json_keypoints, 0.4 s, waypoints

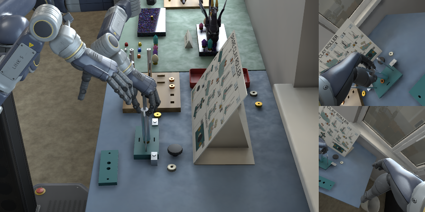R 361 -471 386, 0 0 -100, 100 0 0, 96, tips 15 -12 123, 21 106 124, 4 106 125, -13 107 122, -28 104 102. L 438 -194 148, 2 1 -100, -97 26 -2, 17, tips 14 -31 124, 23 -62 125, 5 -62 125, -10 -43 56, -22 -42 51. Base. Camera 531 -1569 1100, -3 83 -56, 100 1 -3
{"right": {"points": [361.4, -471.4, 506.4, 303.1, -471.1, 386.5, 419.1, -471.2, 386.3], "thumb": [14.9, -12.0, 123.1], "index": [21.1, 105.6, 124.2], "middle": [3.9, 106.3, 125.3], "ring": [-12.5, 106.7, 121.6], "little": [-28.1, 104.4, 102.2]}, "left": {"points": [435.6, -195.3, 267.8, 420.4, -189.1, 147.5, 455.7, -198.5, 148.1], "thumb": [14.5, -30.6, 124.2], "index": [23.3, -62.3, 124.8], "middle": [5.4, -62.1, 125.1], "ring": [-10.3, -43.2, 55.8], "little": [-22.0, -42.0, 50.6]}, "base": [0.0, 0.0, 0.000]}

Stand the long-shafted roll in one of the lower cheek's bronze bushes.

{"right": {"points": [361.4, -471.4, 506.4, 303.1, -471.1, 386.6, 419.1, -471.1, 386.3]}, "left": {"points": [435.4, -194.5, 266.1, 417.4, -187.5, 145.8, 458.4, -198.5, 146.5], "thumb": [14.4, -26.8, 124.4], "index": [23.6, -65.9, 124.7], "middle": [5.4, -65.4, 125.3], "ring": [-10.4, -43.5, 55.8], "little": [-21.6, -42.0, 50.5]}}
